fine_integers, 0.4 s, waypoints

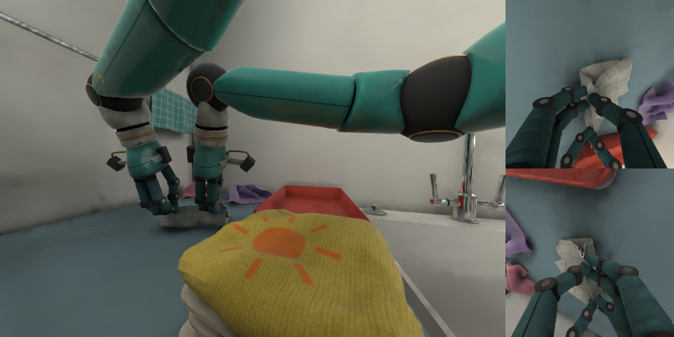R 567 66 56, 42 8 -91, -90 17 -40, 0, tips 0 -7 144, 12 2 146, -12 1 147. L 577 159 55, 36 -20 -91, 91 -13 39, 0, tips 0 7 146, 12 -11 146, -12 -7 147. Base. Head -3 3. Camera 194 -5 156, 100 -5 -5, -5 -100 0
56726,6631,5603,-17825,20875,-3017,0,0,-702,14423,1151,217,14573,-1152,52,14693,57706,15888,5494,20916,17582,2100,0,0,678,14601,1152,-1064,14580,-1151,-694,14731,0,0,0,-509,496

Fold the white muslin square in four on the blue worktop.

54488,6675,3097,-17914,20981,-2849,2,0,1985,12702,1151,-1809,13378,-1151,-2299,13251,55519,16068,3048,21003,17684,1946,0,0,-2434,12537,1152,1139,13449,-1151,1806,13342,-2,-3,1,-491,515
